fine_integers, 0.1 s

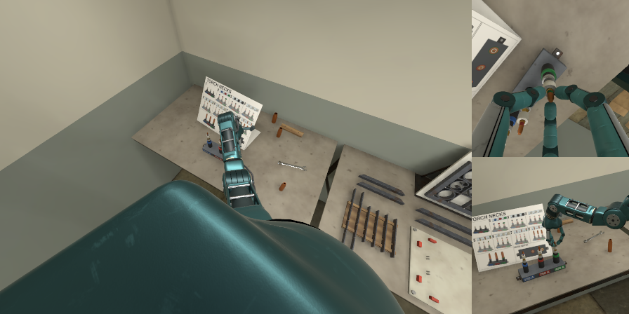R 393 454 155, -7 -3 -100, -89 -45 7, 17, tips 0 -17 153, 14 8 153, -14 8 153. Base. Camera 74 53 867, 34 40 -85, 76 -65 0
39346,45377,15535,26271,-16081,-662,1676,0,-1694,15276,1429,825,15261,-1438,830,15264,0,0,0

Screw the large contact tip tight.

39448,45284,15519,28696,-12759,27,1698,0,-1709,15279,1422,848,15271,-1496,890,15265,3,1,-1
